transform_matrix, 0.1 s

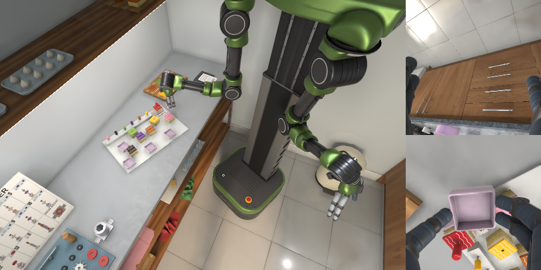R 287 -512 97, 0 1 -100, 36 93 1, 50, tips 0 -34 145, 12 33 146, -12 33 147. L 175 521 214, 21 37 -90, -97 16 -16, 126, tips 0 75 145, 12 -74 147, -12 -74 147. Base. Camera 773 397 1119, -37 -46 -81, -75 66 -3
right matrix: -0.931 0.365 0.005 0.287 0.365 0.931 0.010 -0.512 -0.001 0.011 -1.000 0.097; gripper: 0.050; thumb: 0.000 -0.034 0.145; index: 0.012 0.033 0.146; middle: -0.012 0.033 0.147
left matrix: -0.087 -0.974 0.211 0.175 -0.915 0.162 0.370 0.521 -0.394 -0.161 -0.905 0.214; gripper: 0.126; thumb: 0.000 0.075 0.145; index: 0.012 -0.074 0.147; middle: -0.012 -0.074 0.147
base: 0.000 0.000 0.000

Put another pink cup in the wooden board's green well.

right matrix: -0.830 0.558 0.001 0.266 0.558 0.830 0.002 -0.571 0.001 0.002 -1.000 0.099; gripper: 0.035; thumb: 0.000 -0.029 0.144; index: 0.012 0.029 0.146; middle: -0.012 0.028 0.146
left matrix: -0.087 -0.974 0.211 0.174 -0.915 0.162 0.370 0.521 -0.395 -0.160 -0.905 0.214
